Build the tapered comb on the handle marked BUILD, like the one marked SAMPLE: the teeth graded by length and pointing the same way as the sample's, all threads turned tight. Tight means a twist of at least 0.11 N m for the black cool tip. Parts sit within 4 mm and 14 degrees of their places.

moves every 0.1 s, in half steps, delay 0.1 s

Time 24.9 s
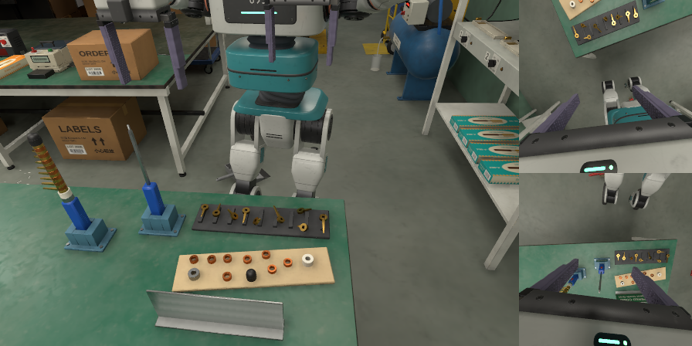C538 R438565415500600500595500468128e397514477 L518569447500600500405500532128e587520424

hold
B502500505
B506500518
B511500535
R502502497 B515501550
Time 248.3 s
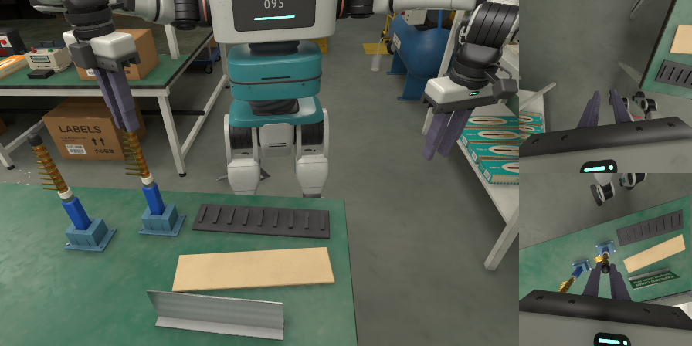C538 R428576391500600500572500431020e384523450 L585605395497599510402500478026e627540452

R500500500498604499500e499492504
R500500500498604499500
R500500500500604500500
R500500500500604500500e502488504
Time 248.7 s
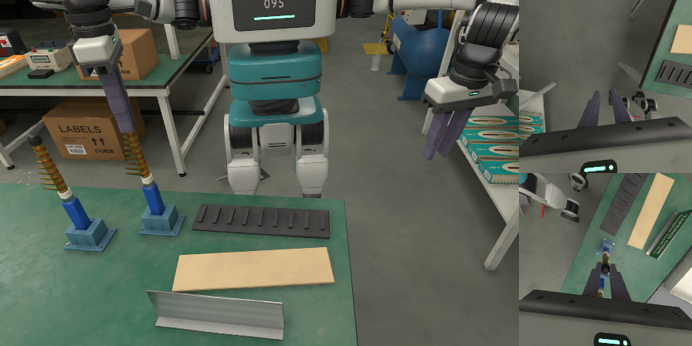C538 R428576391500600500501500400020e384522450 L585605395497599510402500478026e627540452

R500500500500604500500
R500500500500604500500
R500500500500604500500
R500500500500604500500e501488506
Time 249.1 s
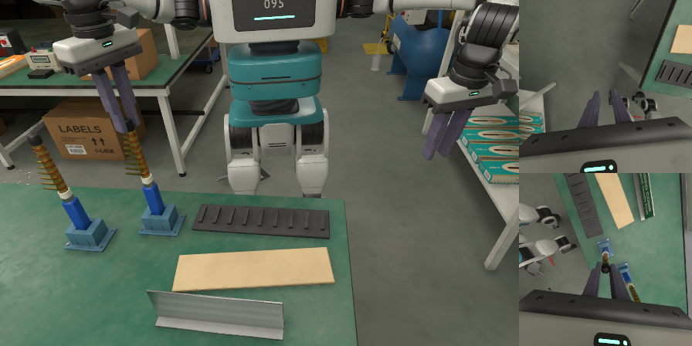C538 R428577391500600500430500429020e384520451 L585605395497599510402500478026e627540452

R500498500499604502500
R500498500499604502500
R500498500500604500500
R500498500500604500500e504486505
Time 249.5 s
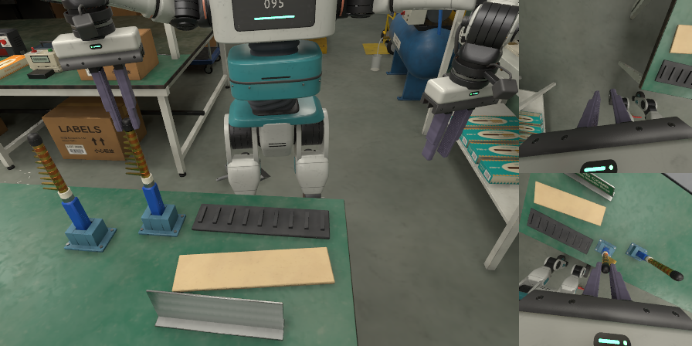C538 R428577391500600500400500500020e384518452 L585605395497599510402500478026e627540452

R500498500500604500500
R500498500500604500500
R500498500500604500500
R500498500500604500500e505484504
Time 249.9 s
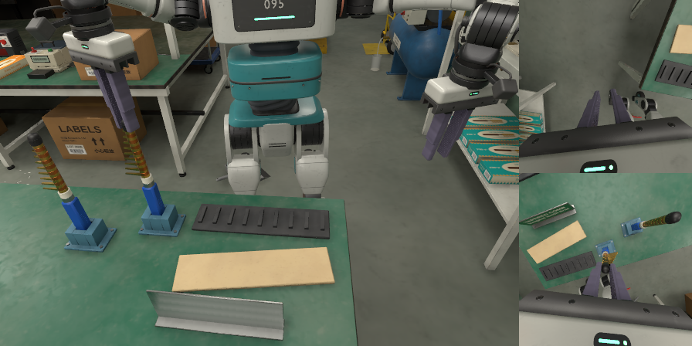C538 R428577391501600500430500572020e385516453 L585605395497599510402500478026e627541452

R500498500500604500500
R500498500500604500500
R500498500500604500500
R500498500502604501500e508482503
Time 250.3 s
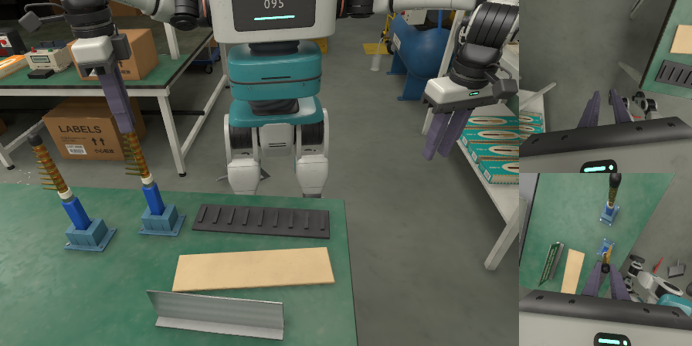C538 R428577391500600500502500600020e386513453 L585605395497599510402500478026e627540452

R500498500500604500500
R500498500500580500500
R500498500500538500500
R500498500500510500500
